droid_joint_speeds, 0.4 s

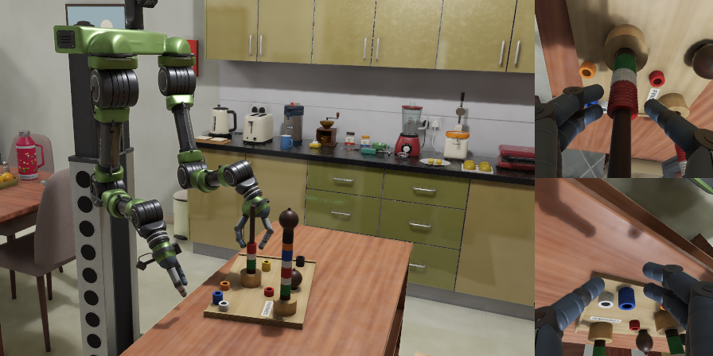R joints 39 -24 123 5 -54 -154, 371 -381 876, 34 20 -92, -52 85 0, 38, tips 0 -28 145, 12 27 147, -12 27 146. L joints -41 17 94 -16 -68 -125, 520 -173 950, 3 -39 -92, 100 9 0, 41, tips 0 30 146, 12 -28 147, -12 -29 147. Torso joints 678. Camera 922 -1560 1547, -24 94 -25, 97 26 3

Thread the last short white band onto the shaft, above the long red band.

[0.00, 0.00, 0.00, 0.00, 0.00, 0.00, 0.70, 0.000, 0.000, 0.000, 0.000, 0.000, 0.000, 0.000, 0.000, 0.000, 0.02, -0.16, 0.27, -0.02, -0.12, 0.04, 0.67, 0.000, 0.000, 0.000, 0.000, 0.000, 0.000, 0.000, 0.000, 0.000, 0.000]
